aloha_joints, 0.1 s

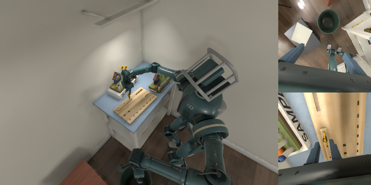R joints 77 50 -65 85 -100 104 -13, 520 -321 157, 1 0 -100, -69 72 -1, 27. L joints -38 129 37 96 119 -80 28, 459 341 239, 0 0 -100, 0 -100 0, 110. Torso joints 412. Base. Camera 427 508 1060, 0 -66 -75, -100 7 -6
[-0.659, 2.250, 0.646, 1.674, 2.081, -1.400, 0.482, 1.00, 1.341, 0.877, -1.134, 1.478, -1.752, 1.807, -0.219, 0.24, 0.412, 0.000, 0.000, 0.000]

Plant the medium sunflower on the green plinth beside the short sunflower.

[-0.659, 2.250, 0.646, 1.673, 2.081, -1.401, 0.482, 1.00, 1.314, 0.873, -1.141, 1.471, -1.755, 1.783, -0.222, 0.24, 0.412, 0.000, 0.000, 0.000]
